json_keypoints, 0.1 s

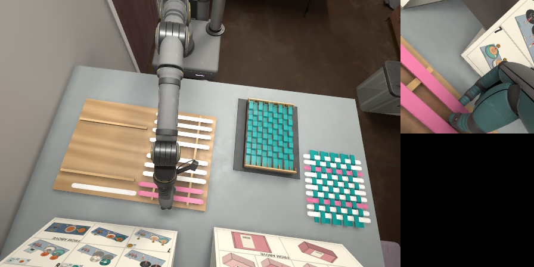R 710 65 24, -1 0 -100, 100 -4 0, 7, tips 13 24 104, 13 50 105, 5 37 62. Base. Camera 710 133 690, -33 1 -94, -10 99 5
{"arm": {"points": [710.4, 65.8, 144.5, 696.5, 65.7, 24.5, 723.1, 64.7, 24.4], "thumb": [13.0, 24.5, 104.5], "index": [13.1, 50.4, 105.2], "middle": [5.3, 37.0, 61.9]}, "base": [0.0, 0.0, 0.000]}

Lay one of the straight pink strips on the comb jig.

{"arm": {"points": [710.6, 66.4, 149.9, 697.6, 66.3, 30.0, 722.5, 65.3, 29.9], "thumb": [13.4, 25.3, 104.2], "index": [12.8, 49.6, 104.7], "middle": [5.2, 36.8, 61.2]}, "base": [0.0, 0.1, 0.000]}
